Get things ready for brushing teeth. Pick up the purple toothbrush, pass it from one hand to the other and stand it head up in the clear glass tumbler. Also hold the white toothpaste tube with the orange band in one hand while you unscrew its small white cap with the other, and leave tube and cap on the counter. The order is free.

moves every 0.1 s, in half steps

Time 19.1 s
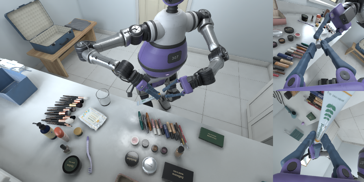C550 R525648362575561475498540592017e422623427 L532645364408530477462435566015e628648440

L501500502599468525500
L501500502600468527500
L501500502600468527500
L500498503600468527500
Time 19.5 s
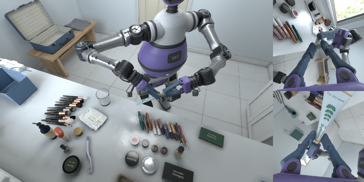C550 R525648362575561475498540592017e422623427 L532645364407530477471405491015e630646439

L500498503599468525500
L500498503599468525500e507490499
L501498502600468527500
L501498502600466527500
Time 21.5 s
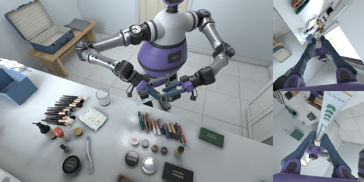C550 R524648362575561475498540592017e422623427 L532644364408530477506452413028e632641439

L500500500408530477500
L498500501408530477500
L498500501408530477500
L499500498407530475500
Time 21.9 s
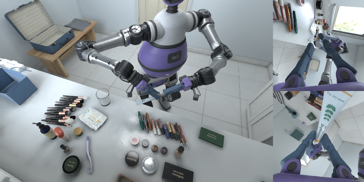C550 R524648362575561475498540592017e422623427 L532644364407530477482411458028e631644439

L500500500407530475500
L500502500408530477500
L500500500407532478500
L500500500407532478500
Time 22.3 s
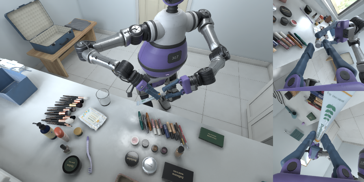C550 R524648362575561475498540592017e422623427 L532644364407530477463417541028e629647440

L500500500408530477500
L499500498408530477500
L497500500409528478500
L500500500425524481500
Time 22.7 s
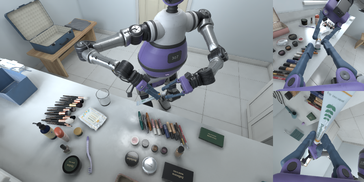C550 R524648362575561475498540592017e422623427 L532645364407530477468469590028e627649440

L502500499444518485500
L500500500469510492500
hold
hold
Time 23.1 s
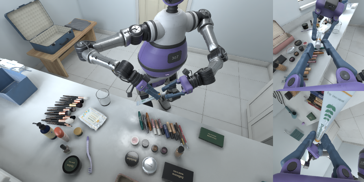C550 R524648362575561475498540592017e422623427 L532645364407530477473489596028e627649440

L500500500500500500472
hold
hold
hold
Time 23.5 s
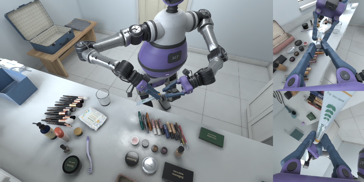C550 R524648362575561475498540592017e422623427 L532645364408530477473490596015e627649440

L500500500507498502500
L501500502540486510500
L501500502575476519500
L501498502592470523500
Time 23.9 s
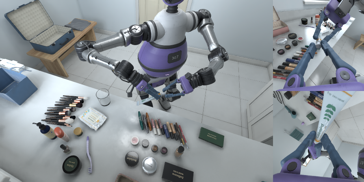C550 R524648362575561475498540592017e422623427 L532645364408530477464452580015e628649440

L501498502596470525500
L503498503595470524500
L503498503595470524500e508494501
L503498503593468525500
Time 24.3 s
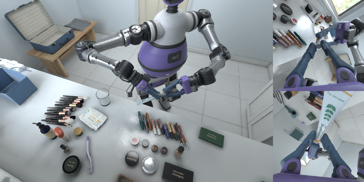C550 R525648362575561475498540592017e422623427 L532645364408531477464411527015e629646440

L503498503595468526500
L504496502596470525500
L504496502596470525500
R497500497 L504498502595468526500
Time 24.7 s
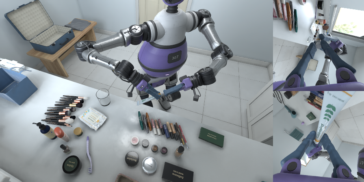C550 R525648362575561475497540591017e422623427 L532645364408530477486418445015e631644439

L504498502593468525500
L504496502595468524500
L504496502595470524500
L504496502595468526500e510490499
